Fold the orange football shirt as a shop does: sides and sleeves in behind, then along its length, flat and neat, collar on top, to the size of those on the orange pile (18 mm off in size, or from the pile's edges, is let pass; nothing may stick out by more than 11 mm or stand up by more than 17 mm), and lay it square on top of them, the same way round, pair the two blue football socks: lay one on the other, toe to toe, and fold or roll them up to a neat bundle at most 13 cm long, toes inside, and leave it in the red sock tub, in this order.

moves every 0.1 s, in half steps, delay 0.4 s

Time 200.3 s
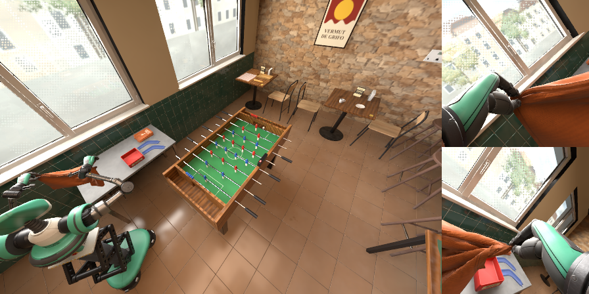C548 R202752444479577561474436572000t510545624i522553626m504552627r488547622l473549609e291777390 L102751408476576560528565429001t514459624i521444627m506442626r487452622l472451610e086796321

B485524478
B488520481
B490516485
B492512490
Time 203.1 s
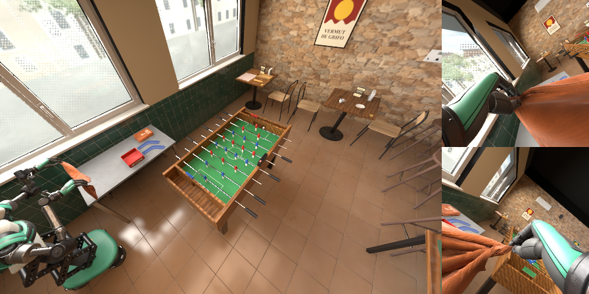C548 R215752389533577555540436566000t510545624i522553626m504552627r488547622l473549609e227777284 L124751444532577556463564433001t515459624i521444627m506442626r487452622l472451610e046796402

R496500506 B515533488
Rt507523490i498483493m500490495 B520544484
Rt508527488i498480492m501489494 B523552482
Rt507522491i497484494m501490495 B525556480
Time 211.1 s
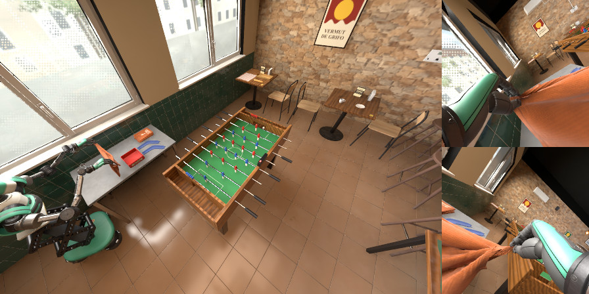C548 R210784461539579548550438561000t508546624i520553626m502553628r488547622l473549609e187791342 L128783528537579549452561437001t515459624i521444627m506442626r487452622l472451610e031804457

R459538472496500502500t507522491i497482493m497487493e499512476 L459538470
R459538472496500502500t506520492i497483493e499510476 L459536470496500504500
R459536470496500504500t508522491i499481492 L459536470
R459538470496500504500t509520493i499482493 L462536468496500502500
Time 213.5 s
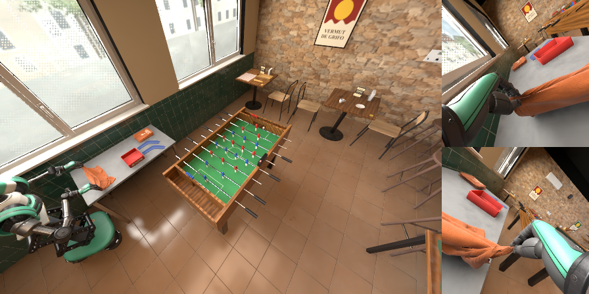C548 R165831419529589536556454568000t506545624i517553626m503553628r488547622l473549609e180807310 L082830486528588537447547430001t515459624i521444627m506442626r487452622l472451610e000810411

R477526473 L477526471
R477526473498500502500 L477526473498500502500
R479526475498500502500 L479524475498500502500
R479526475498500502500 L481524477498500502500
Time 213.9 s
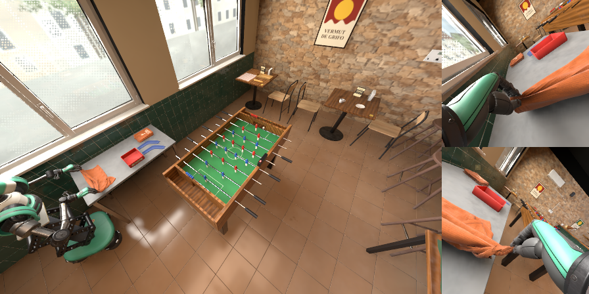C548 R159838412528590534557456569000t506545624i517553626m503553628r488547622l473549609e179807306 L077836480527590535446544429001t515459624i521444627m506442626r487452622l472451610e000809402

R481524477 L481522477498500502500
R483522479498500500500 L481522477
R483522479 L483522479
R483520479 L485520481
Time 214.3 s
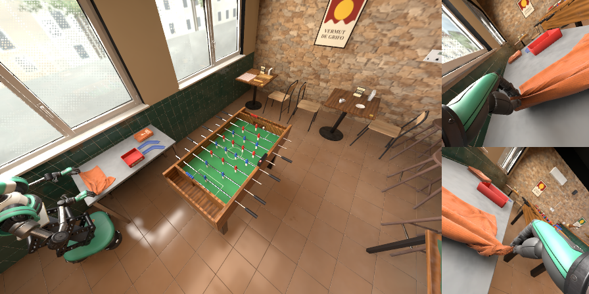C548 R155843406526591533558458570000t506545624i517553626m503553628r488547622l473549609e177808302 L072842474526591534445542428001t515459624i521444627m506442626r487452622l472451610e000807393

R485518481 L485518483498500500500
R485518483498500502500 L485518483
R487518485 L487516483
R489516485 L489514485
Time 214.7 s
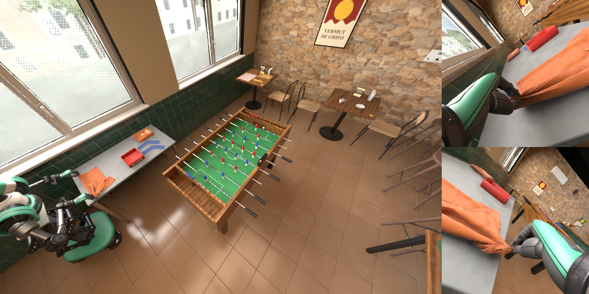C548 R151848402527591532558458570000t506545624i517553626m503553628r488547622l473549609e175809299 L069847470525591533445542428001t515459624i521444627m506442626r487452622l472451610e000805385

R489514485 L489514487
R491512488 L491512490
L494508494
L498502498
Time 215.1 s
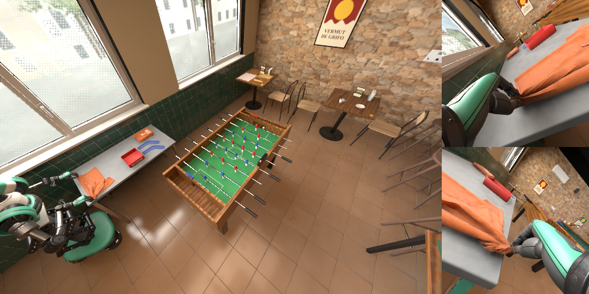C548 R148852398526591532558459571000t506545624i517553626m503553628r488547622l473549609e174810297 L066851466525591533445541428001t515459624i521444627m506442626r487452622l472451610e000803380

R500500500
hold
hold
R504496504 L504496504e495498516
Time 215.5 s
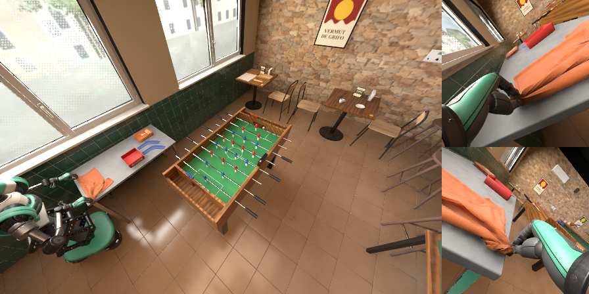C548 R147853397526591532558459571000t506545624i517553626m503553628r488547622l473549609e173810296 L064852465525591533445541428001t515459624i521444627m506442626r487452622l472451610e000802378

R509490510e509496510 L509490510500500502500e495502526
R513484517 L513484517e499508528
R517480519 L517480519
R519478521 L519478521
R521476523 L521476523
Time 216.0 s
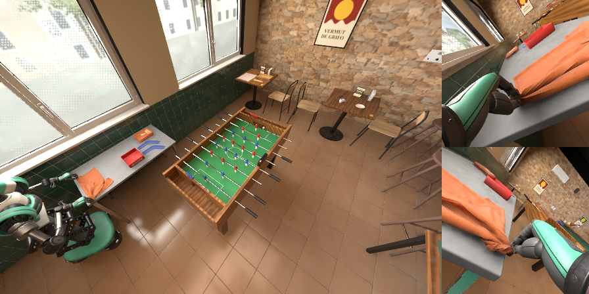C548 R148853398526591532558459571000t506545624i517553626m503553628r488547622l473549609e174810297 L065852466525591533445541428001t515459624i521444627m506442626r487452622l472451610e000802381

R523474525 L523474525
R527472529 L525474527498500500500
R529470529 L529470529
R533468530 L530468532
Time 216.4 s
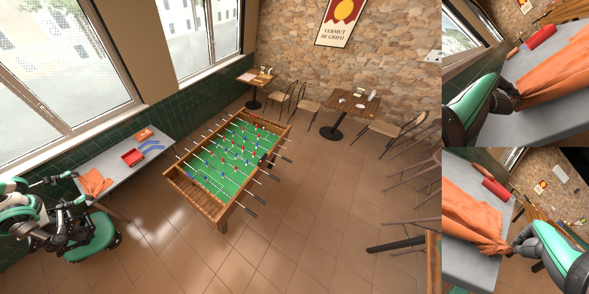C548 R152848402526591531558459571000t506545624i517553626m503553628r488547622l473549609e176809300 L069847470524591533444541427001t515459624i521444627m506442626r487452622l472451610e000805388

R535466530502500498500 L532468534502500500500
R536464532504500498500 L532468534504500498500
R538464534504500498500e517484519 L534466536
R540464534502500498500 L536464536502500498500
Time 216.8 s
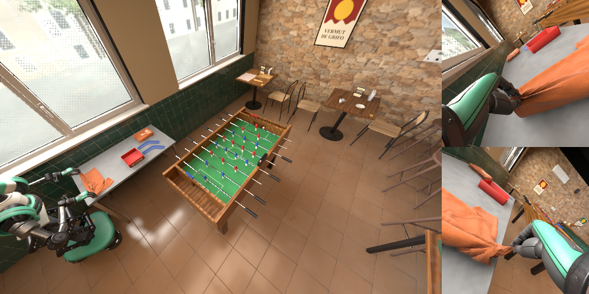C548 R158842408526591531558459571000t506545624i517553626m503553628r488547622l473549609e178807303 L075841477525592532445540427001t515459624i521444627m506442626r487452622l472451610e000808400

R542462534502500496500 L538462538504500498500
R544460534 L538462538
R544458534504500498500 L538460538502500498500e529494566
R544456536504500498500 L540458540504500496500
